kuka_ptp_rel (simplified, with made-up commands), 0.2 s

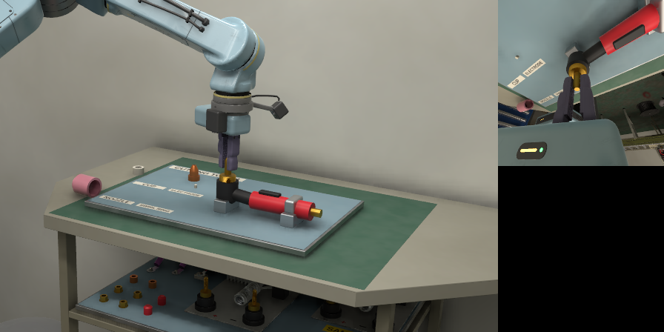R joints 14 51 -55 84 20 81 102, 467 -409 98, 0 0 -100, -37 -93 0, 10. Torso joints 492. Camera -591 -971 443, 86 43 -28, 45 -89 4

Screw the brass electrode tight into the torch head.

PTP_REL {A1 -2.75, A2 3.24, A3 -6.98, A4 0.71, A5 4.08, A6 4.33, A7 19.72}
GRIP(0.0)
